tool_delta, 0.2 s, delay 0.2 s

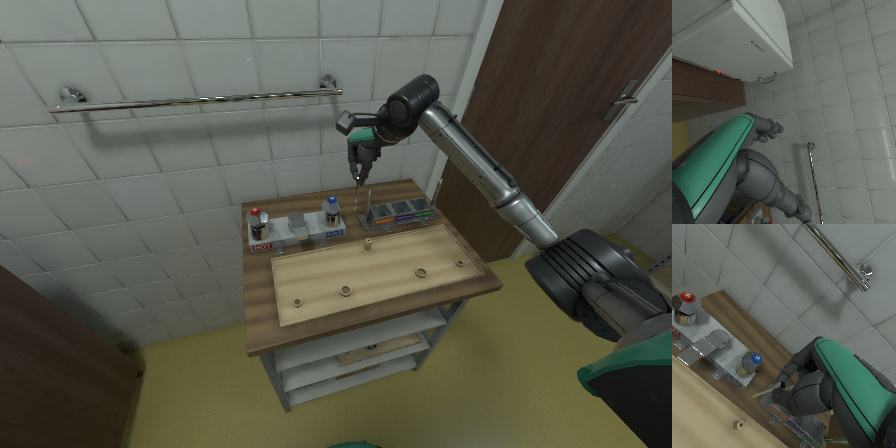R 60 324 497, 0 100 1, -42 0 91, 0, tips 15 37 125, 17 59 125, 6 45 63, -10 42 56, -22 42 51. L -509 110 -18, 25 -17 95, 86 -41 -30, 96, tips 15 12 123, 21 -106 124, 4 -106 125, -13 -107 122, -28 -104 102. Base. Head -16 38. Camera 551, 2 69 73, 100 -3 0

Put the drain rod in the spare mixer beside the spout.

R559570526500500505501t503518494i502483493m500500501r500500500l501500500 L500499500 B500500500 E500500
